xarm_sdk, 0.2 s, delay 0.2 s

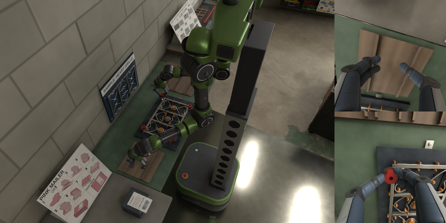R 448 -116 872, -5 -2 -100, -99 -14 5, 18, tips 0 -18 144, 12 15 146, -12 17 146. L 332 459 870, 0 0 -100, 99 17 0, 41, tips 0 30 145, 12 -29 147, -12 -29 147. Base. Camera -174 1029 2211, 29 -58 -76, -91 -42 -4
right.set_servo_cartesian([447.9, -116.4, 872.4, 176.9, -0.5, -81.9])
right.set_gripper_position(118)
right.move_thumb(0.0, -18.3, 143.9)
right.move_index(11.5, 15.4, 146.5)
right.move_middle(-11.5, 17.3, 146.1)
left.set_servo_cartesian([332.5, 459.1, 870.0, 179.8, -0.1, 99.9])
left.set_gripper_position(279)
left.move_thumb(0.0, 29.5, 145.1)
left.move_index(11.5, -28.8, 146.9)
left.move_middle(-11.5, -29.1, 146.6)
base.move(0.0, 0.0, 0.0)

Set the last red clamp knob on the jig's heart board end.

right.set_servo_cartesian([446.4, -109.0, 863.5, 176.9, 0.0, -80.3])
right.set_gripper_position(20)
right.move_thumb(0.0, 7.1, 131.3)
right.move_index(11.5, -7.5, 136.1)
right.move_middle(-11.5, -4.6, 137.1)
left.set_servo_cartesian([332.6, 459.0, 870.0, 179.8, -0.1, 99.9])
left.set_gripper_position(280)
left.move_thumb(0.0, 28.8, 145.1)
left.move_index(11.5, -28.3, 147.0)
left.move_middle(-11.5, -28.6, 146.5)
base.move(0.0, 0.1, 0.0)
